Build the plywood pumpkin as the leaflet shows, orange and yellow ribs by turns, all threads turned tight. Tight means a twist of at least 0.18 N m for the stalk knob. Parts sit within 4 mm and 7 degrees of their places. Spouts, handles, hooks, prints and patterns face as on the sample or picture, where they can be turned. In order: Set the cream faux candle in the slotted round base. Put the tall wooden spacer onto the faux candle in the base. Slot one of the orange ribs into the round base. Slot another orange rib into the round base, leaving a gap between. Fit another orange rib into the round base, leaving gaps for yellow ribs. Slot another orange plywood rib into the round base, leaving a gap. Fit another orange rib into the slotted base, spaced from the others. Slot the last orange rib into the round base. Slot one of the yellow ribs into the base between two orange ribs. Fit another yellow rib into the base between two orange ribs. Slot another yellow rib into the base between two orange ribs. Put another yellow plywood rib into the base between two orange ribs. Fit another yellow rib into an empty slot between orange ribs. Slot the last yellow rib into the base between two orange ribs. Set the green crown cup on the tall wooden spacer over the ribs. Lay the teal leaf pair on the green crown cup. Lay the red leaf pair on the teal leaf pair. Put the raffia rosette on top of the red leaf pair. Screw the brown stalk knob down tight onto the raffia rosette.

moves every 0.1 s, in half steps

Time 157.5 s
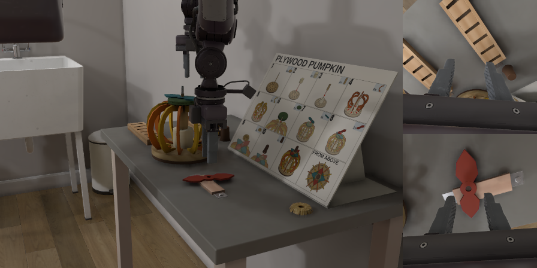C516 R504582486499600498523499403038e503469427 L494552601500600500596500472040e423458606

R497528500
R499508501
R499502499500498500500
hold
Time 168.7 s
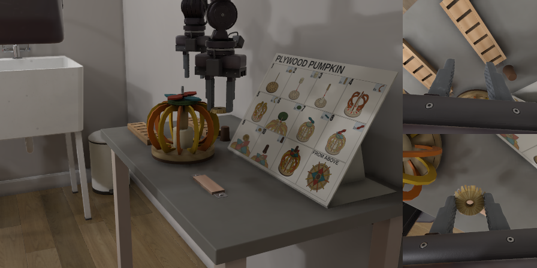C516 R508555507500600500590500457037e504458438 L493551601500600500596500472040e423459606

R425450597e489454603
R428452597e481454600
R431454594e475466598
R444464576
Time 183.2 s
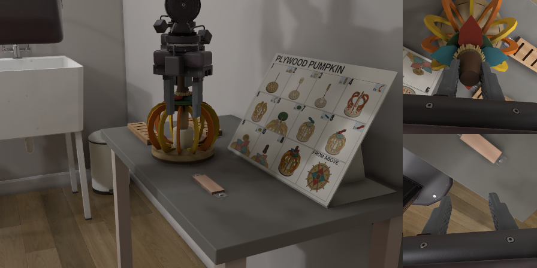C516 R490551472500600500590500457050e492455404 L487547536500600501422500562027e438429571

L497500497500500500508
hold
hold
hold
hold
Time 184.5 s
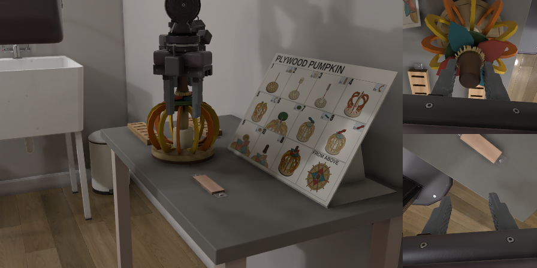C516 R490551472500600500590500457050e492455404 L487547536500600500413500451035e439439580

L497498500500396500500
L497498500500396500500
L497500500500398500500e505524510
L499500501500398500500
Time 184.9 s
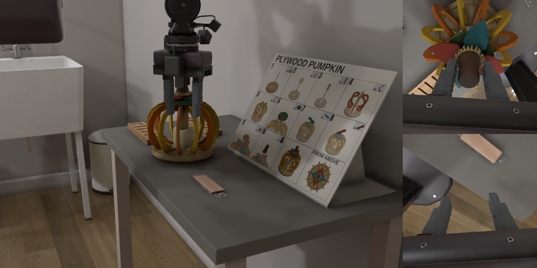C516 R490551472500600500590500457050e492455404 L487547536500600500473500404035e440445584

L496498502500396500500
L496500502500396500500
L497500500500396500500
L497498500500398500500e503508500
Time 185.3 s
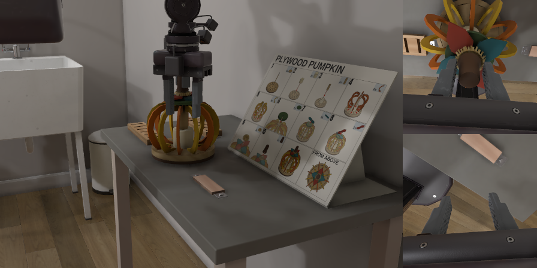C516 R490551472500600500590500457050e492455404 L487547536500600500549500413035e440451587

L497498500500398500500e501496496
L497498500501396499500e503502497
L497498500500396500500e503502497
L497498500500398500500
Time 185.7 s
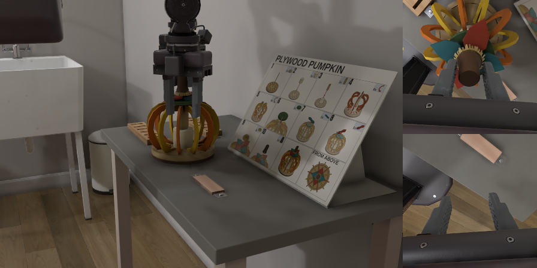C516 R490551472500600500590500457050e492455404 L487547536500600500596500473035e440451587

L497500500500398500500e503502497
L496500502500396500500e501496496
L496498502500396500500e501494496
L497498500500396500500e501502499
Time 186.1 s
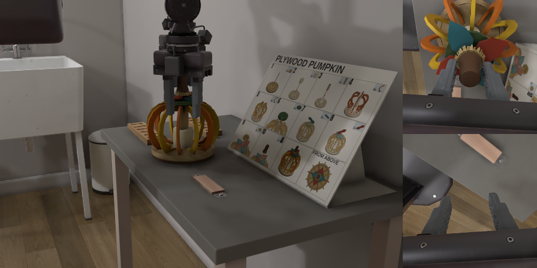C516 R490551472500600500590500457050e492455404 L487547536500600500592500540035e440451587

L497498500500416500479
L497500500500458500500
hold
hold
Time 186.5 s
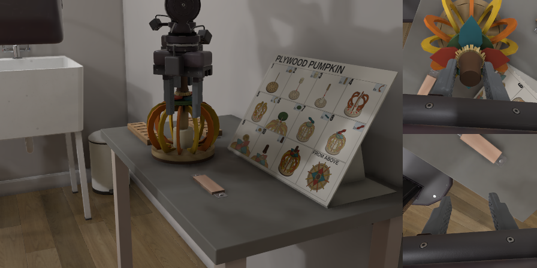C516 R490551472500600500590500457050e492455404 L487547536500600500562500578035e440452587

hold
hold
hold
hold
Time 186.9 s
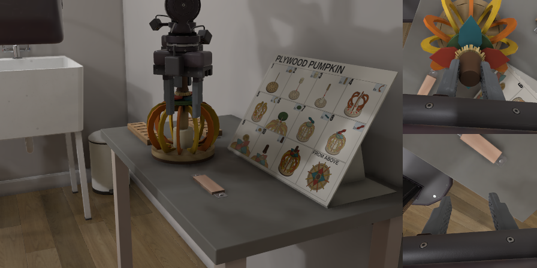C516 R490551472500600500590500457050e492455404 L487547536500600500562500578027e440452587

L497500500499520499500
L497504500500562500500
L497508500500596500500e503480487
L497508500500608500500e502474486
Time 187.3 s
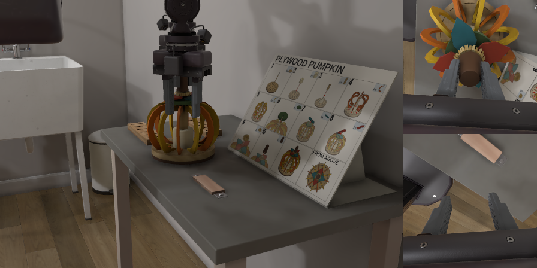C516 R490551472500600500590500457050e492455404 L487547536500600500588500547027e440449586

L497508500500608500500e502474483
L499508501500608500500
L499508501500610500500
L499508501500610500500
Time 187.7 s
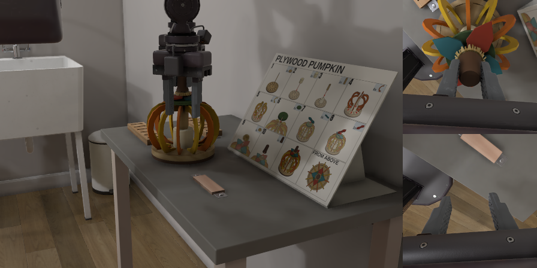C516 R490551472500600500590500457050e492455404 L487547536500600500595500468027e440443583

L499508501500610500500e500474479
L499508501500610500500e500472476
L500508500500608500500e500472476
L500508500500608500500
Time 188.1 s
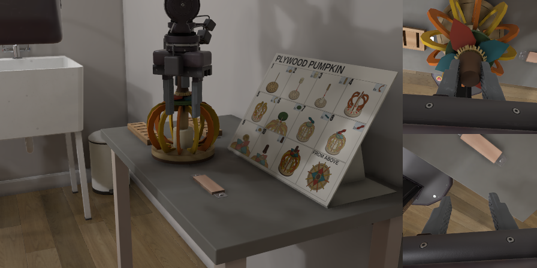C516 R490551472500600500590500457050e492455404 L487547536499600500541501409027e439437578

L500508500499610499500
L500508500499610499500
L500508500499610499500e502492486
L501508499499610499500e504504498
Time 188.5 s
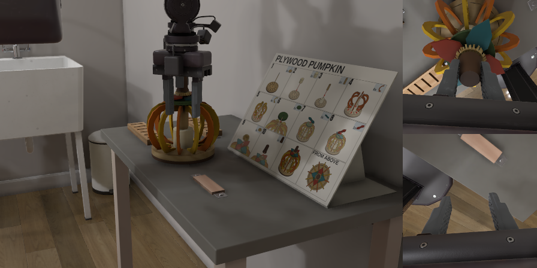C516 R490551472500600500590500457050e492455404 L486547536500600500461500408027e438432574

L501508499500610500500e505504497
L500508497499608499500e504506498
L500508497499608499500e503504497
L500508497499610499500e504506498
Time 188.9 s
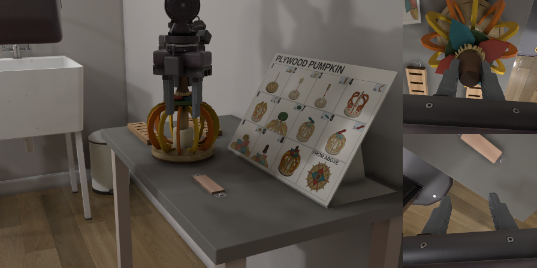C516 R490551472500600500590500457050e492455404 L487547536500600501406500465027e438431573

L500506497500610500500e504510504
L498504496500610500500e504506501
L497502497499610501500e503502497
L497500497499608501500
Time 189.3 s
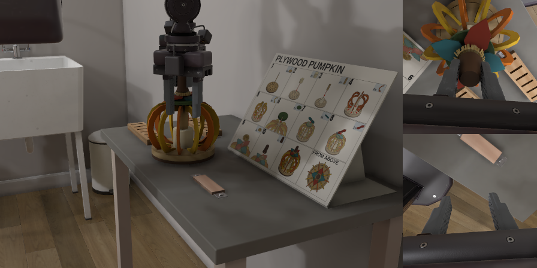C516 R490551472500600500590500457050e492455404 L487547536500600501411500545027e438431573

L497500497500588500500
R497498500 L497500497500546500500
hold
hold
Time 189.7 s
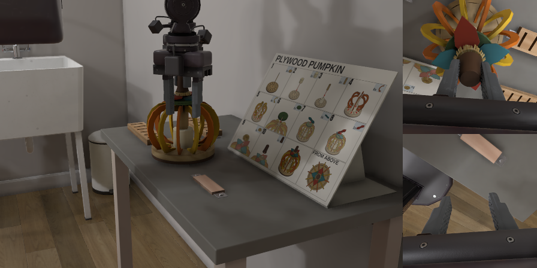C516 R490551472500600500590500457050e492455404 L487547536500600501436499577027e438429570

L497498500500500500500
hold
L497498500
hold
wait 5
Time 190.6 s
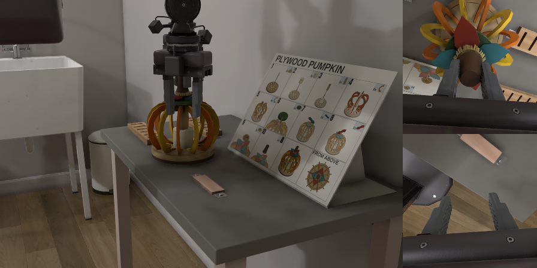C516 R490551472500600500590500457050e492455404 L487547536500600501436499577027e438429570

L497498500500500500510
L497498500500500500508
hold
hold
hold
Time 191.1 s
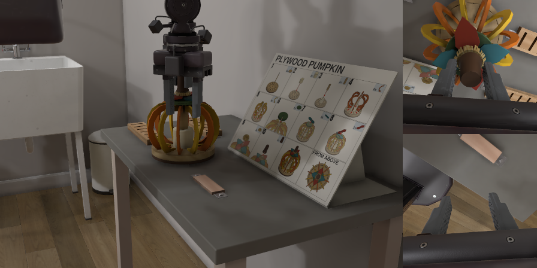C516 R490551472500600500590500457050e492455404 L487547536500600501436499577035e438429570

hold
L496500502499476499500
L497500500499434499500
L497500500499408499500
